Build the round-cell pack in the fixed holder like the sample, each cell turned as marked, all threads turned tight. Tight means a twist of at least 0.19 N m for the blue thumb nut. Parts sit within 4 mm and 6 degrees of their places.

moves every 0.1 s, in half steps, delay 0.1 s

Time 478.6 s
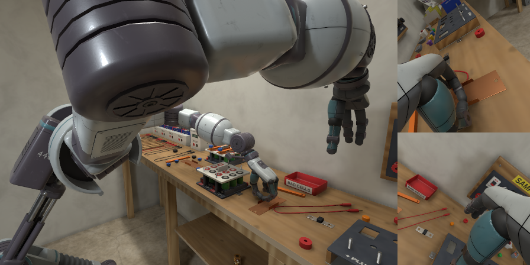C512 R594539386500600501578500562119t521486652i530630654m506630655e485492299 L564615449504600496432505573000t524456632i529439634m509445584e464536544

Lt500503500i499495501m500500503
Lt500507501i498488501m500500505
Lt500508501i498487501m500500506
Lt500505501m500501504
Lt500501501m500500503
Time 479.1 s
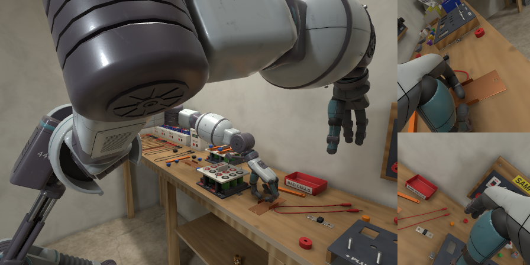C512 R594539386500600501578500562119t521486652i530630654m506630655e485492299 L564615449504600496432505573008t524464633i527425635m509446590e464536544

Lt500499500m500500502
Lt500498500
Lt500497500m500500501
Lt500497500
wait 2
L500502503
L496504505498498501500
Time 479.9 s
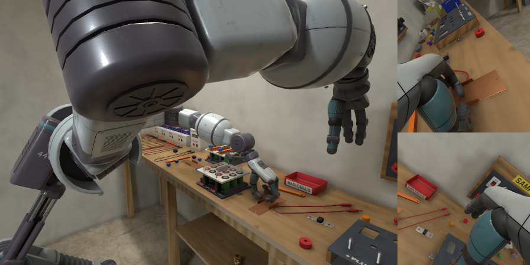C512 R594539386500600501578500562119t521486652i530630654m506630655e485492299 L564615449504600496432505573005t524460633i527424635m509446592e464536544

L498508507
L498510507
L498510504
L498506501t500499500i500501500e500498500
L500504500t500496500i501504500e498498501
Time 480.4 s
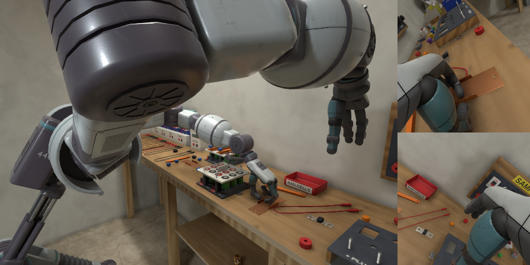C512 R594539386500600501578500562119t521486652i530630654m506630655e485492299 L563617450503600496431505573005t524460633i527424635m509446592e463537545

Le498500501
L500504500t500496500i500504501
Lt500497500i500504501
Lt500497500i500504501
Lt499497500i500504501
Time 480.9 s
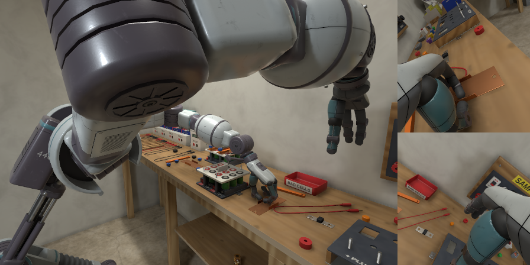C512 R594539386500600501578500562119t521486652i530630654m506630655e485491299 L563617450503600496431505573000t524456633i527429635m509446592e463537545

Lt500496500i500504501
Lt500496500
Lt500501500i500500501
L498504501500500500500t500498498i500502499m500500499
Lt501495496i501505497m500500496
L501496502t501492496i501507496
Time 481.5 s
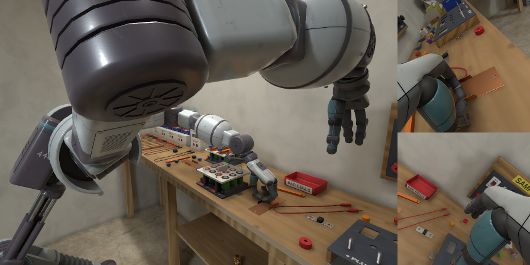C512 R594539386500600501578500562119t521486652i530630654m506630655e485491299 L563617450503600495431505573000t524453633i528433635m509446592e463537545

L500482503m500500496
L493456508499500498500m500500496e490468510
L486434515t501493497i501507497m500500496
L474420532498500497500m500500496
L460420547m500500496
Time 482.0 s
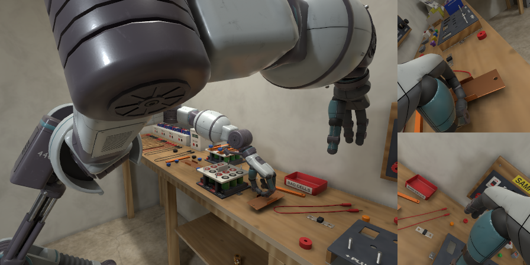C512 R594539386500600501578500562119t521486652i530630654m506630655e486491299 L562609452504600495431506573000t524452633i528434635m509446586e461531548

L448426561496500498500e437462563
L440438571496500498500t502492496i502507496m500500496e428472570
L434450578496500498500e417484573
L430460581e412490572
L427470583497502500500m500499499e409502569
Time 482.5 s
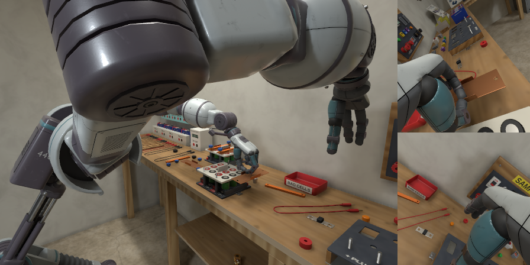C512 R594539386500600501578499562119t521486652i530630654m506630655e485492299 L546590470508599493431511572000t524452633i529435635m509446580e438523569

L428474585496502498500e402504567
Re500494503 L427482586496500498500e400512563
L427488586497500500500e397518558
L429498582497500500500e402522549
L436508574e409528542
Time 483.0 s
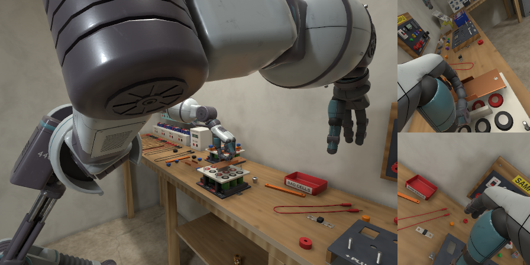C512 R594539386500600501578499562119t521486652i530630654m506630655e485491299 L526585493511599490432514572000t524452633i529435635m509445579e411526585

L453512554497502500500e436526527
L470514534e457516516
L485510516e479510508
hold
hold
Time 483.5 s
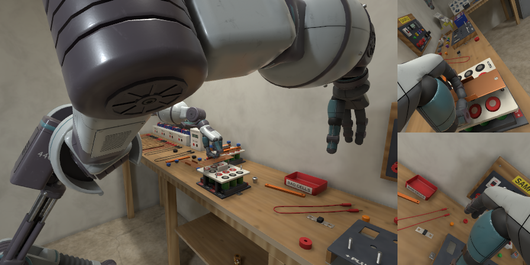C512 R594538386500600501578499562119t521486652i530630654m506630655e485491299 L517587503512599488433516572000t524452633i529435635m509445579e401530589

hold
L501502502498498501500
L501506502
L498510501498498501500
L498512501498498501500
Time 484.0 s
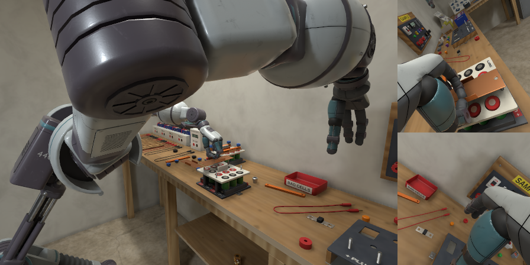C512 R594539386500600501578500562119t521486652i530630654m506630655e485491299 L517588503510599488432516572000t524452633i529435635m509445579e401530589

L500510500498498501500
L500508500
L500504500499498498500
hold
hold
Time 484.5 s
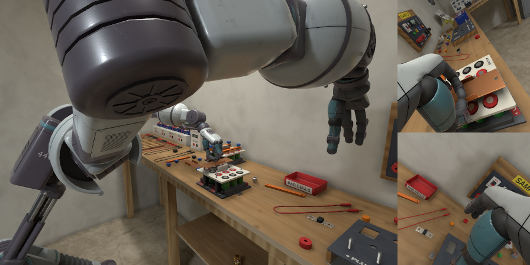C512 R594539386500600501578500562119t521486652i530630654m506630655e485491299 L517591503510599487431516570000t524452633i529435635m509445579e400532589

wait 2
L498500501
L498504501
L497508500
L500510500
L500508500
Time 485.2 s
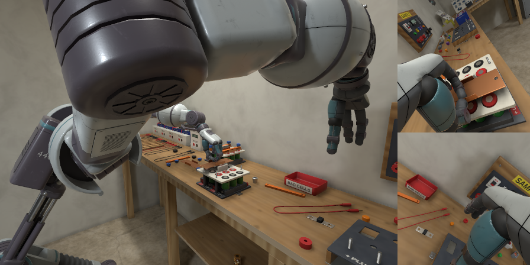C512 R594539386500600501578500562119t521486652i530630654m506630655e485491299 L517592503511599487431517570000t524452633i529435635m509445579e400532590

L500506500t502492497i500508495
hold
hold
hold
L500502500
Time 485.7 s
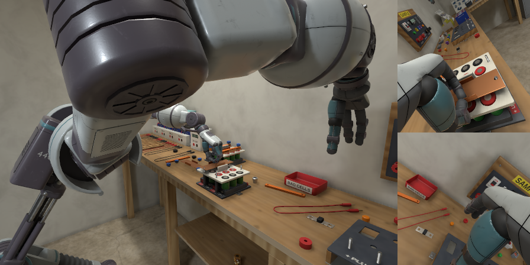C512 R594539386500600501578500562119t521486652i530630654m506630655e485491299 L517594503511599487431517570000t524452633i528434635m509445579e400533590

L500506500
L500512500e502496499
L500516500e502500499
L500514500
L500510500
